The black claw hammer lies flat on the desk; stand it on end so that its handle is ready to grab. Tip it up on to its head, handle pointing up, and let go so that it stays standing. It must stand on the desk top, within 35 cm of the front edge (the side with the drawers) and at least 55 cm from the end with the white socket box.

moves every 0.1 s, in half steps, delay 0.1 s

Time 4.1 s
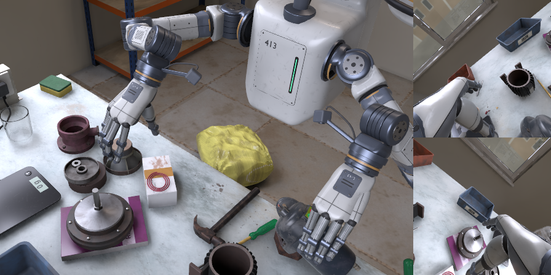C540 R464653423500600500435500424096t515488623i521606624m504606625r487607622l472604602e458629502 L555656372499600500565501576096t515512623i521394624m504394625r487393622l472396602e617653411

hold
Rm500498500
Ri498500500m500481499r500489501l500498501
Ri496500500m500456485r500458494l502476507
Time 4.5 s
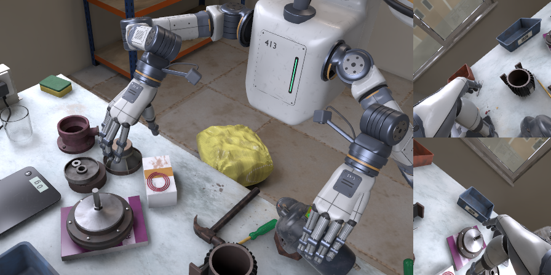C540 R464653423500600500435500424096t515488623i521606624m504606625r487607622l472604602e458629502 L555656372499600500565501576096t515512623i521394624m504394625r487393622l472396602e617653411

Ri495500500m502446462r502437467l506446496
Rm502461457r503451448l507440468
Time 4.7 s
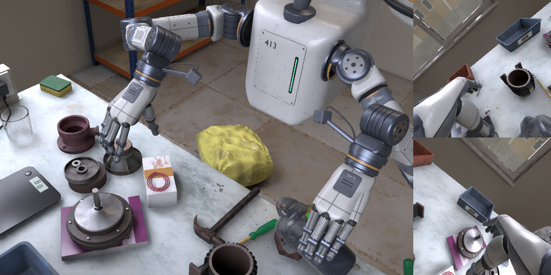C540 R464653423500600500435500424091t515488623i519605624m504582622r487588622l472597606e458629502 L555656372499600500565501576096t515512623i521394624m504394625r487393622l472396602e617653411

Ri498500500m502484470r502479458l505463455
Rl501490466
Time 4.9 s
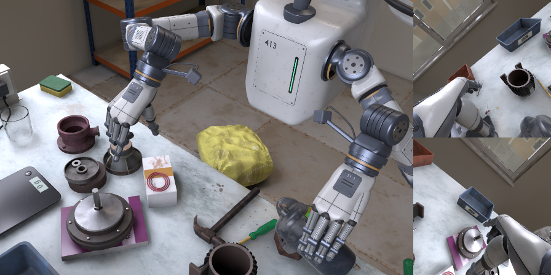C540 R464653423500600500435500424073t515488623i516604624m505547590r489542589l477548596e458629502 L555656372499600500565501576096t515512623i521394624m504394625r487393622l472396602e617653411

Rm500499494
Rt500501500i500499500m500500496r500501495l500501494
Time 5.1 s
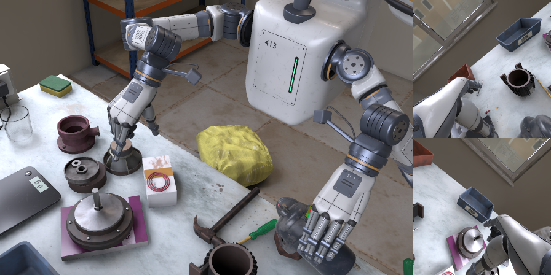C540 R464653423500600500435500424072t515488623i515605624m506544578r490539571l479538566e458629502 L555656372499600500565501576096t515512623i521394624m504394625r487393622l472396602e617653411

R513504503500496500500t500512501i500489501
R535508509499490502500t500515501i500487501l501501498
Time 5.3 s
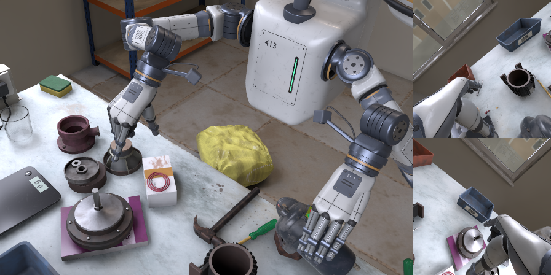C540 R464653423500600500435500424071t515488623i515605624m506544575r490540569l478538562e458629502 L555656372499600500565501576096t515512623i521394624m504394625r487393622l472396602e617653411

R558514513500482503500t500513498i500485494
R575520517500474503500t500511492i500486486
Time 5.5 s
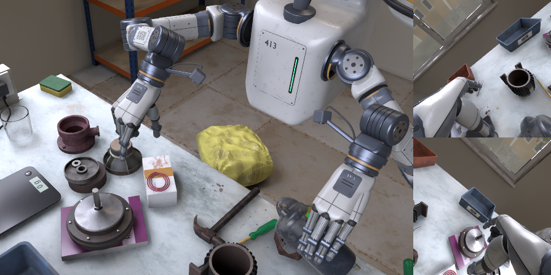C540 R467654424500600499438499422056t515498624i515595625m506544575r490540566l479539560e457629503 L555656372499600500565501576096t515512623i521394624m504394625r487393622l472396602e617653411

R588526521499470504500t501512484i501487484
R594532523499466504500t501510485i501490489
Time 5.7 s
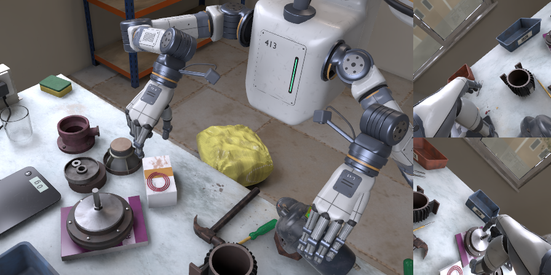C540 R475656426498600499446498416043t515506621i515584618m506544575r490540566l479539560e457630503 L555656372499600500565501576096t515512623i521394624m504394625r487393622l472396602e617653411

R594536523499464504500t500508491i500497496
R591538521499464504500i500498499
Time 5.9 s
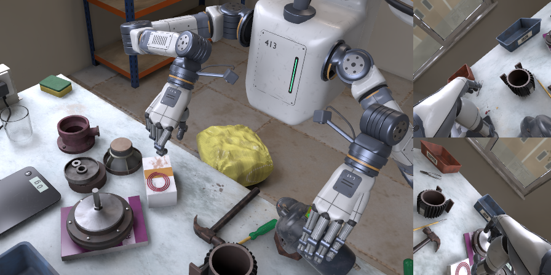C540 R485659428496600498456497410031t517514610i516576608m506544575r490540566l479539560e457632503 L555656372499600500565501576096t515512623i521394624m504394625r487393622l472396602e617653411

R586542519499464504500t500501500
R581544520500462503500t500502499i501495499m500500499r500500499l500500499
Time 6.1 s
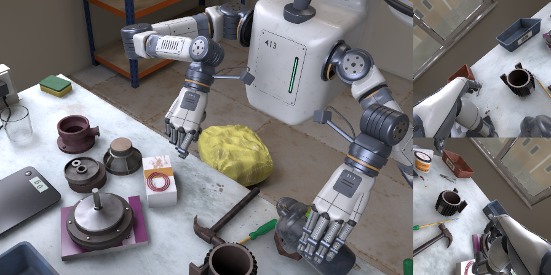C540 R495664431494600497469495405027t516518607i516575608m506544575r490540566l479539560e458634501 L555656372499600500565501576096t515512623i521394624m504394625r487393622l472396602e617653411

R572546518502462504500i500499500m500499500r500499500l500499500
R568548516499464504500r500500501l500500501
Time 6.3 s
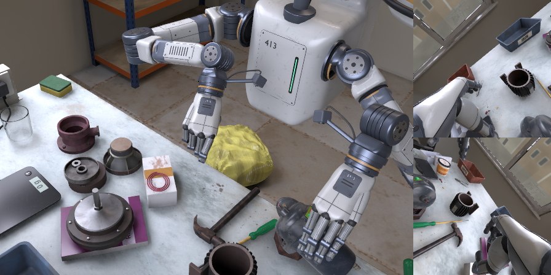C540 R504668433493600496483495402026t516518607i517574607m506544574r490540566l479539559e459637500 L555656372499600500565501576096t515512623i521394624m504394625r487393622l472396602e617653411

R563552515499464504500r500500501l500500501
R556554514499464504500
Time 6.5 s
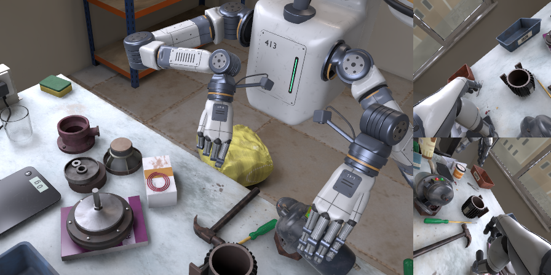C540 R512674434492600495497495400024t516520606i516573607m506543574r490540566l479539560e460640498 L555656372499600500565501576096t515512623i521394624m504394625r487393622l472396602e617653411

R550556512499462504500m500501500
R543558511499464504500
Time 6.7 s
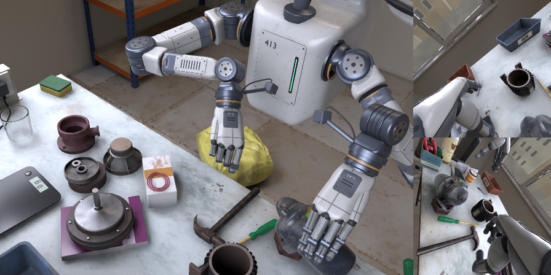C540 R518680436490599493511494401024t516520606i516574607m506543575r490540567l479539560e461643498 L555656372499600500565501576096t515512623i521394624m504394625r487393622l472396602e617653411

R538562512499464504500e506536508
R532566509499464504500e506536511
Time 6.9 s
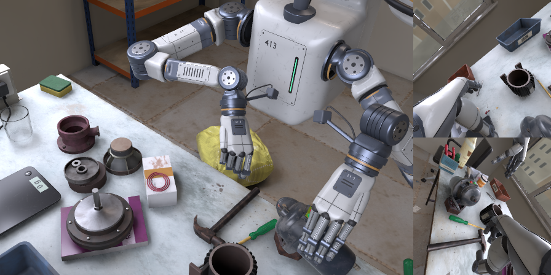C540 R523686437490599492524494403024t516520606i516574607m506544575r490540567l479539560e462646498 L555656372499600500565501576096t515512623i521394624m504394625r487393622l472396602e617653411

R526568507499464504500e505532512
R522570506498464506500
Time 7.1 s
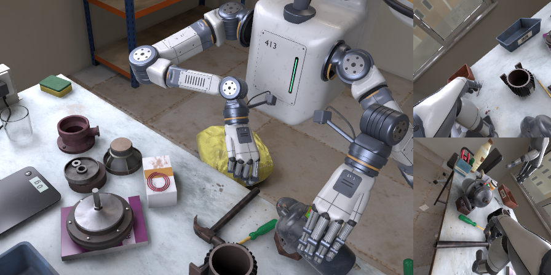C540 R526693438489599490538495408024t516520606i516574607m506544575r490540567l479539560e463650499 L555656372499600500565501576096t515512623i521394624m504394625r487393622l472396602e617653411

R515566505499466504500r500500499
R509560502497470503500
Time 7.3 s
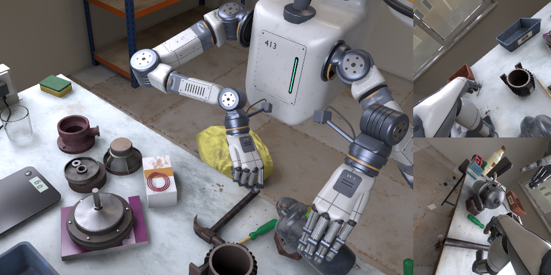C540 R529701438488599488550495414024t516520606i516574607m506544575r490540567l479539560e463653500 L555656372499600500565501576096t515512623i521394624m504394625r487393622l472396602e617653411

R504548501499476502500
R503536503499482502500
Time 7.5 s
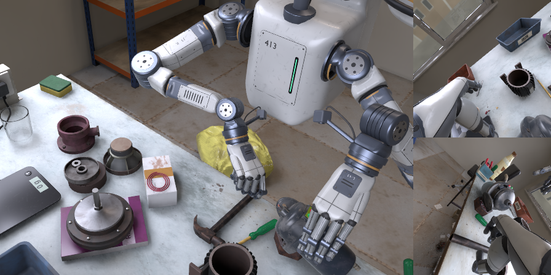C540 R530707439488598486560496420024t516520606i516574607m506544575r490540566l479539560e464655501 L555656372499600500565501576096t515512623i521394624m504394625r487393622l472396602e617653411

R502520501499490502500
R500508500
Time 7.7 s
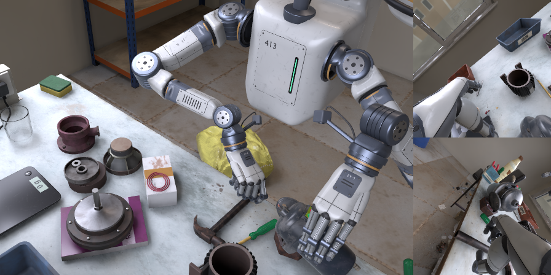C540 R530712439489598485566496425024t516520606i516574607m506544575r490540566l479539560e464655501 L555656372499600500565501576096t515512623i521394624m504394625r487393622l472396602e617653411

hold
R500500500
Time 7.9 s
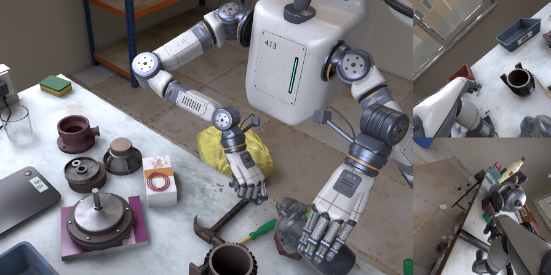C540 R530713439488598484567496426024t516520606i516574607m506544575r490540566l479539560e464656501 L555656372499600500565501576096t515512623i521394624m504394625r487393622l472396602e617653411

hold
R500502500
R500508500
R501512498
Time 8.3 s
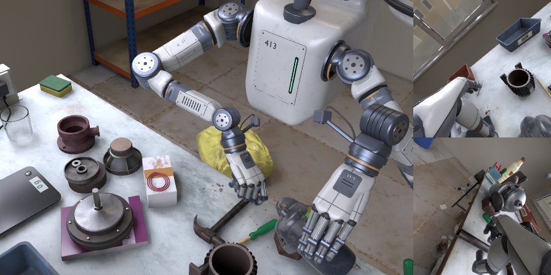C540 R530713439489598484567496426024t516520606i516574607m506544575r490540566l479539560e464656501 L555656372499600500565501576096t515512623i521394624m504394625r487393622l472396602e617653411

R501512498
R500510500
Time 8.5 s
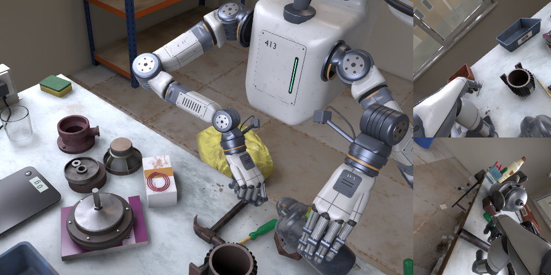C540 R530714439489598484567496426024t516520606i516574607m506544575r490540566l479539560e464656501 L555656372499600500565501576096t515512623i521394624m504394625r487393622l472396602e617653411

R500512500
R500512500
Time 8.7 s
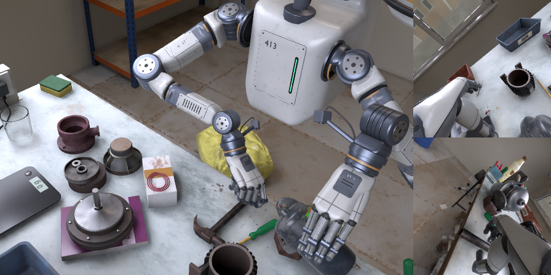C540 R530715439489598484567496426024t516520606i516574607m506544575r490540566l479539560e464657501 L555656372499600500565501576096t515512623i521394624m504394625r487393622l472396602e617653411

R500510500500498500500
R500510500
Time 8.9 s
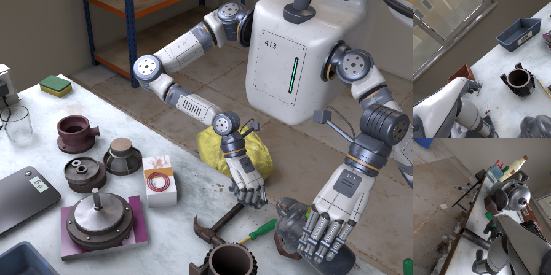C540 R530717439489598484567496425024t516520606i516574607m506544575r490540566l479539560e465658501 L555656372499600500565501576096t515512623i521394624m504394625r487393622l472396602e617653411

R500512500
R500512500
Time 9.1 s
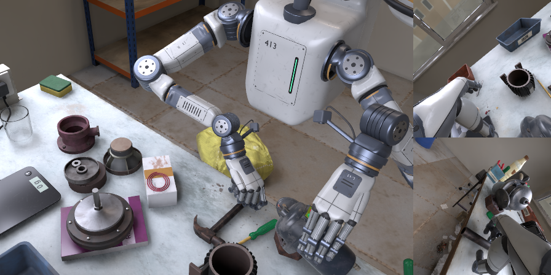C540 R530718439489598484567496426024t516520606i516574607m506544575r490540566l479539560e465658501 L555656372499600500565501576096t515512623i521394624m504394625r487393622l472396602e617653411

R500512500
R500512500
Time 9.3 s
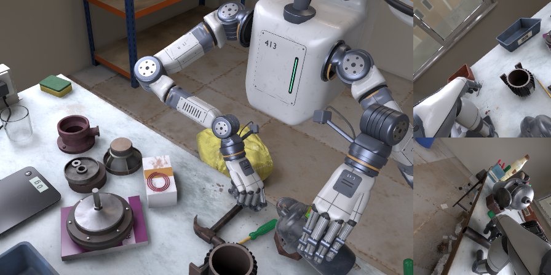C540 R530719439489598484567496426024t516520606i516574607m506544574r490540566l479539560e465659502 L555656372499600500565501576096t515512623i521394624m504394625r487393622l472396602e617653411

R500500500
hold
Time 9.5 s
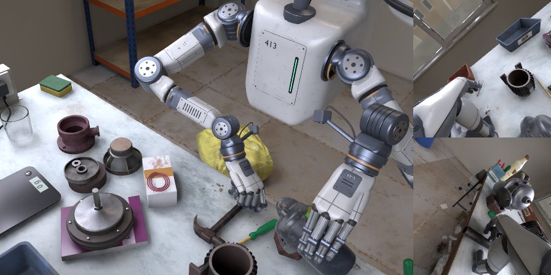C540 R530719438489598484567496426024t516520606i516574607m506544573r490540566l479539560e465659502 L555656372499600499565501576096t515512623i521394624m504394625r487393622l472396602e617653411

Rm500499501
hold
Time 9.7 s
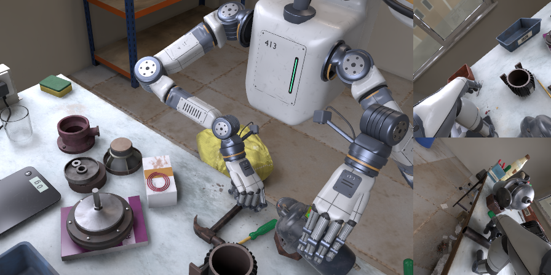C540 R530719438489598484567496426024t516520606i516574607m506544574r490540566l479539560e465659501 L555656372499600500565501576096t515512623i521394624m504394625r487393622l472396602e617654411

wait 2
Rt501504500i501495500
hold
Ri501495500
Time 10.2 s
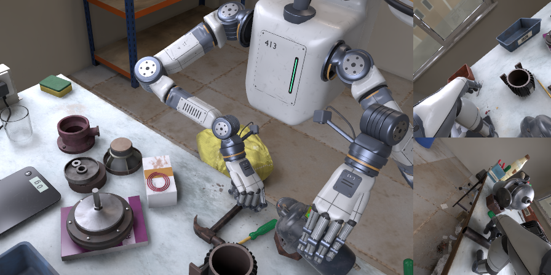C540 R530719438489598484567496426022t516521606i517573608m506543574r490540566l479539560e465659501 L555656372499600500565501576096t515512623i521394624m504394625r487393622l472396602e617653411

Rt500503500i500495500
Ri500495500
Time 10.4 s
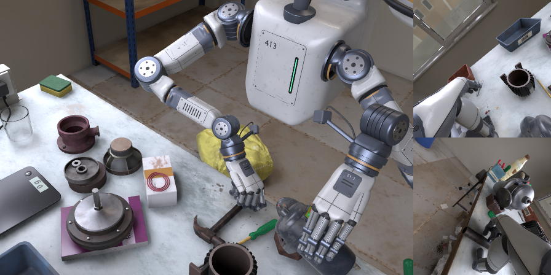C540 R530719438489598484567496426018t517523606i517569607m506543574r490540566l479539560e465659501 L555656372499600500565501576096t515512623i521394624m504394625r487393622l472396602e617653411

Rt500502500i500495500
Rt501503500i501495500
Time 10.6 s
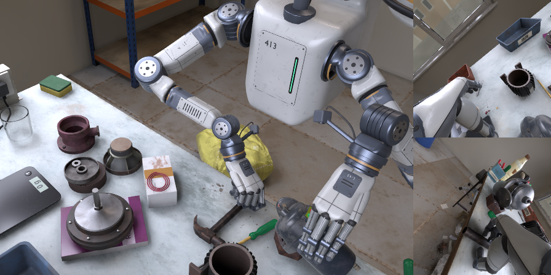C540 R530719438489598484567496426014t517525606i517566608m506543574r490540566l479539560e465659501 L555656372499600500565501576096t515512623i521394624m504394625r487393622l472396602e617653411

Rt501504500i501495500m500501500
Rt500504500i500495500
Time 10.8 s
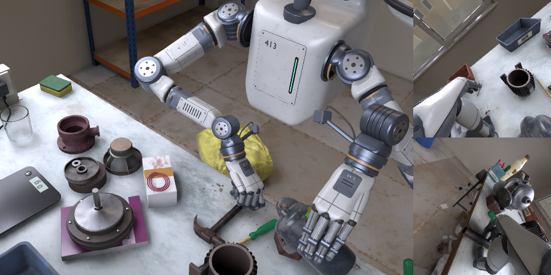C540 R530719438489598484567496426012t517527606i518563608m506543574r490540566l479539560e465659501 L555656372499600500565501576096t515512623i521394624m504394625r487393622l472396602e617653411

Rt500504500i500498500
Rt500502499i500497498l500500499
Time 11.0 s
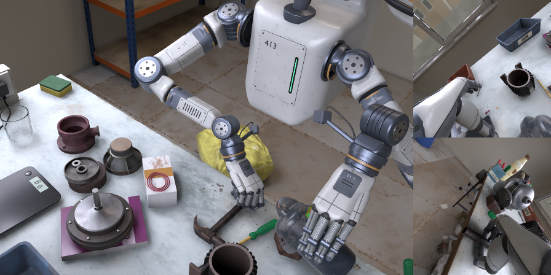C540 R531719438489598484567496426008t517529606i518560608m506544574r490540566l479539560e465659501 L555656372499600500565501576096t515512623i521394624m504394625r487393622l472396602e617653411

R499502502t501511495i502489494m500500498r500500498l500500498
Rt502519490i504481488m500500497r500500497l501500497
Rt503521488i505480486m500500497r500500497l501501497
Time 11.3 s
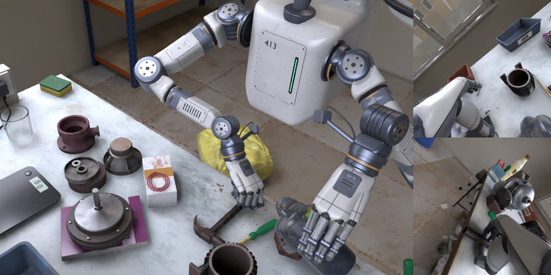C540 R530719439489598484567496426006t517531606i518560607m506544573r490540565l478539559e465659502 L555656372499600500565501576096t515512623i521394624m504394625r487393622l472396602e617653411

Rt503521488i505479486m500500497r500500497
Rt503522488i504479487m500500497r500500497l501501498
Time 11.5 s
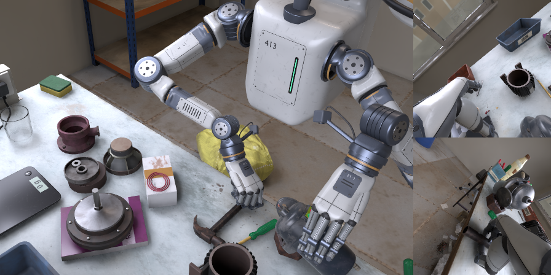C540 R530719439489598484567496426004t517532605i519558607m506544570r490540563l479539557e465659502 L555656372499600500565501576096t515512623i521394624m504394625r487393622l472396602e617653411

R500502500m500500497r500500497l500500498
R500504500m500500497r500500497l500500498
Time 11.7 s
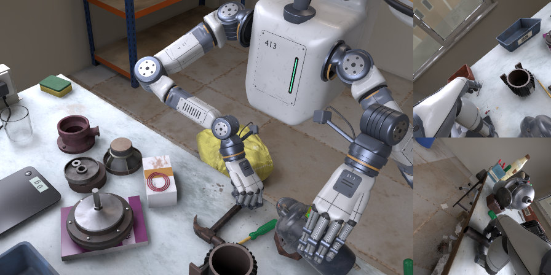C540 R530719439489598484567496426003t517533606i519557606m506544568r490540561l479540556e465659502 L555656372499600500565501576096t515512623i521394624m504394625r487393622l472396602e617653411

hold
Rm500500497r500501497l500501498
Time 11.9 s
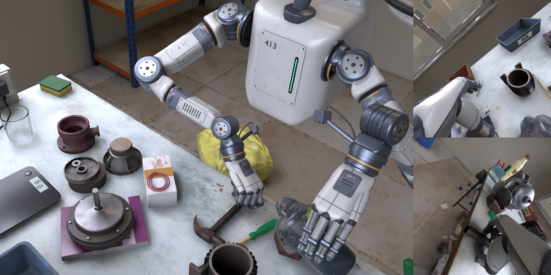C540 R530719439489598484567496426003t517533606i519557607m506545566r490540560l479540554e465659502 L555656372499600499565501576096t515512623i521394624m504394625r487393622l472396602e617653411

Rt503522486i504482487l500501498
R502504501t503523484i503487491l500501498
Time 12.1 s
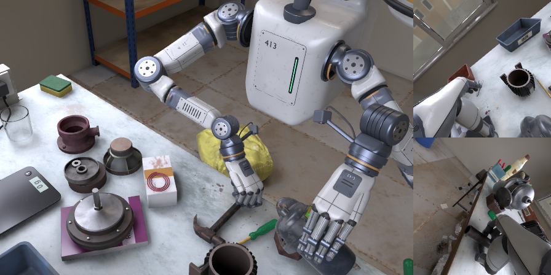C540 R530719438489598484567496426000t518535606i520549605m506546560r490540558l478540553e465659502 L555656372499600500565501576096t515512623i521394624m504394625r487393622l472396602e617653411

hold
Rt503524484i504485489r500502499l500501499
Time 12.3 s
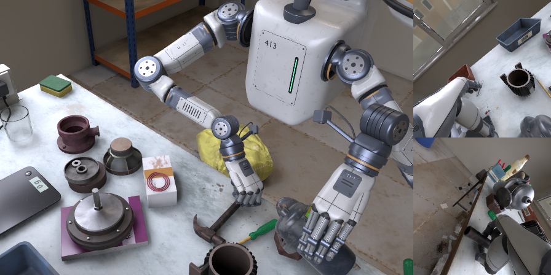C540 R530719438488598484567496426000t519536606i520547605m506545559r490541557l478541552e465659502 L555656372499600500565501576096t515512623i521394624m504394625r487393622l472396602e617653411

Rt503526483i504483487
R500498500t502527483i504483486
R500486497505502497500i504483484
